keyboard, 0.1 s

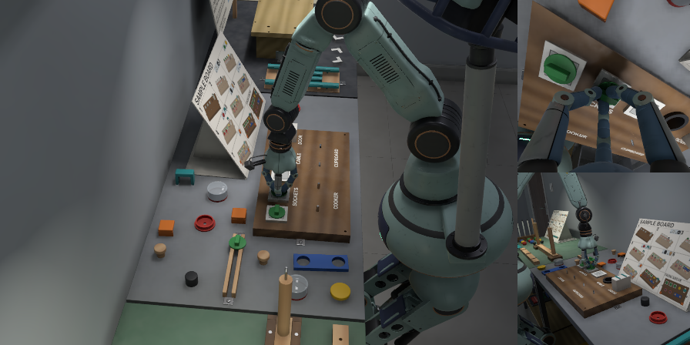R 60 1169 1318, 0 100 0, 11 0 99, 9, tips 0 -11 145, 11 7 145, -11 6 145. Base. Camera 1982, 0 64 77, 100 0 0

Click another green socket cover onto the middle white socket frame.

> f3 x9
